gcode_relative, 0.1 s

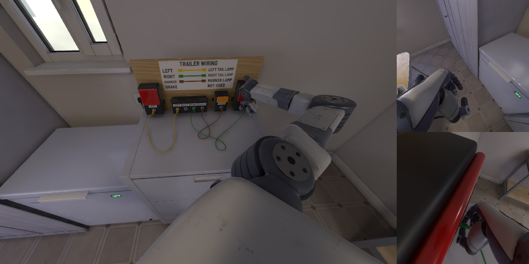R 282 -790 36, 44 -10 -89, -70 -65 -28, 2, tips 17 34 106, 18 57 107, 6 45 63, -10 43 57, -22 42 52. L 472 349 174, 11 -38 -92, -81 -57 14, 10, tips 17 -29 107, 17 -65 108, 7 -44 74, -10 -40 66, -21 -39 60. Base. Head -53 46. Camera 97 -63 546, 42 -56 -72, -80 -60 0

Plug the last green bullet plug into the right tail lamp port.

T1 G91 G1 X0.0 Y0.0 Z0.0 A0.0 B0.0 C0.0 S0.0
T1 M100 (thumb) 0.0 1.0 -1.0
T1 M100 (index) 0.1 -1.2 -1.4
T1 M100 (middle) 0.0 0.0 -1.1
